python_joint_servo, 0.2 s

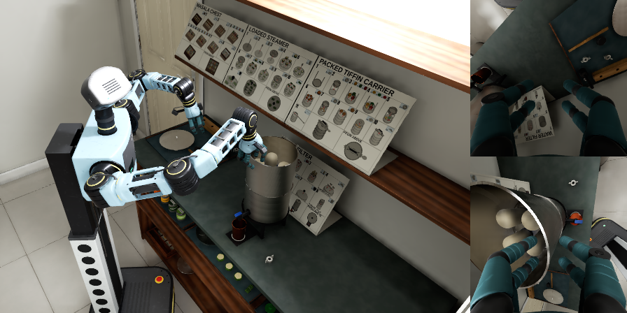R joints 108 14 -87 62 -82 89 17, 593 -37 418, 23 15 -96, -81 -52 -28, 32, tips 19 -24 131, 19 24 131, -19 24 131, -19 -24 131. L joints 109 91 -90 137 -89 91 136, 380 313 332, 29 0 -96, 0 100 0, 43, tips 19 29 131, 19 -30 131, -19 -29 130, -19 29 131. Torso joints 813. Base. Camera 398 -1142 1317, 9 78 -62, 100 -7 5
right.servo_j([1.891, 0.248, -1.520, 1.081, -1.437, 1.559, 0.290])
right.gripper.move(0.032)
right.move_thumb(0.019, -0.024, 0.131)
right.move_index(0.019, 0.024, 0.131)
right.move_middle(-0.019, 0.024, 0.131)
right.move_ring(-0.019, -0.024, 0.131)
left.servo_j([1.899, 1.586, -1.568, 2.389, -1.549, 1.592, 2.379])
left.gripper.move(0.043)
left.move_thumb(0.019, 0.029, 0.131)
left.move_index(0.019, -0.030, 0.131)
left.move_middle(-0.019, -0.029, 0.130)
left.move_ring(-0.019, 0.029, 0.131)
torso.move(0.813)
base.move(0.000, 0.000, 0.000)

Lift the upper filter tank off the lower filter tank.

right.servo_j([1.826, 0.290, -1.550, 1.175, -1.473, 1.486, 0.331])
left.servo_j([1.899, 1.587, -1.568, 2.390, -1.550, 1.592, 2.379])
left.move_index(0.019, -0.029, 0.131)
left.move_middle(-0.019, -0.029, 0.131)
left.move_ring(-0.019, 0.030, 0.131)
